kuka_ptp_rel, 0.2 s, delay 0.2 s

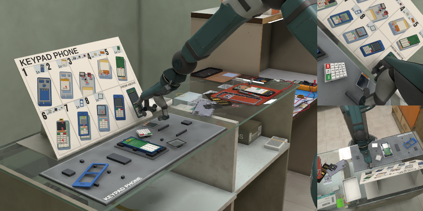R joints 12 38 97 8 -4, 680 -121 27, 0 -4 -100, 99 -16 1, 30, tips 16 16 107, 16 78 107, 7 43 74. Torso joints 675. Camera 74 1033 534, 43 -84 -33, -89 -45 -1

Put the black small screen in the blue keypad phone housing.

PTP_REL {A1 -0.30, A2 0.77, A3 -0.25, A4 -0.70, A5 0.53}
GRIP(29.9)
